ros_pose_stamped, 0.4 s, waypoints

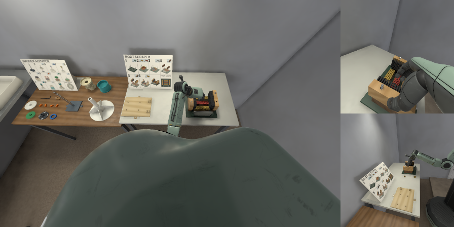R 435 -492 152, 25 -18 -95, -51 -86 2, 65, tips 19 14 148, 27 98 150, 5 98 150, -16 98 145. Base. Camera 84 -35 890, 39 -25 -89, -55 -83 0
pose: {position: {x: 0.4350, y: -0.4917, z: 0.1524}, orientation: {x: 0.953, y: -0.260, z: 0.148, w: 0.053}}
gripper: {position: 0.0646}
thumb: {thumb_x: 0.0193, thumb_y: 0.0140, thumb_z: 0.1485}
index: {index_x: 0.0274, index_y: 0.0980, index_z: 0.1502}
middle: {middle_x: 0.0047, middle_y: 0.0975, middle_z: 0.1499}
ring: {ring_x: -0.0162, ring_y: 0.0981, ring_z: 0.1451}
base: {forward: 0.0000, left: 0.0000, turn_left: 0.000}

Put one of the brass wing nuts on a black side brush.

pose: {position: {x: 0.4087, y: -0.4560, z: 0.1897}, orientation: {x: 0.971, y: -0.205, z: 0.117, w: 0.051}}
gripper: {position: 0.0647}
thumb: {thumb_x: 0.0194, thumb_y: 0.0133, thumb_z: 0.1486}
index: {index_x: 0.0273, index_y: 0.0979, index_z: 0.1502}
middle: {middle_x: 0.0047, middle_y: 0.0976, middle_z: 0.1498}
ring: {ring_x: -0.0162, ring_y: 0.0982, ring_z: 0.1449}
base: {forward: -0.0003, left: 0.0000, turn_left: 0.000}
